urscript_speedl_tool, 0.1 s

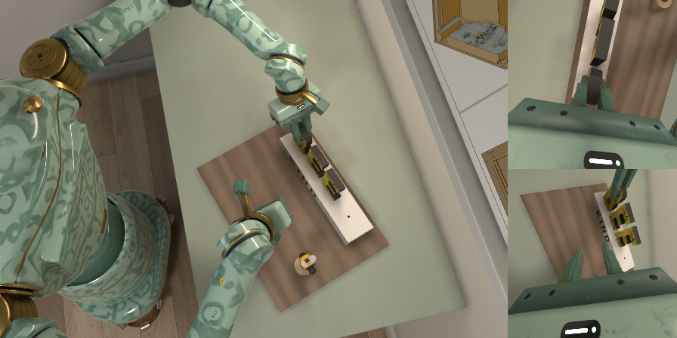R 14 921 243, 22 81 55, 84 -45 32, 36. L 91 992 430, 22 90 -38, -86 -1 -50, 17. Base. Camera 1090, -2 94 33, 100 2 0

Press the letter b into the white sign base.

speedl(in_tool([0.000, 0.000, 0.000, 0.00, 0.00, 0.00]), a=5) # right
rq_move(172) # right
speedl(in_tool([-0.014, 0.001, 0.028, 0.00, 0.00, 0.00]), a=5) # left
rq_move(236) # left
set_base([0.000, 0.000, 0.00])
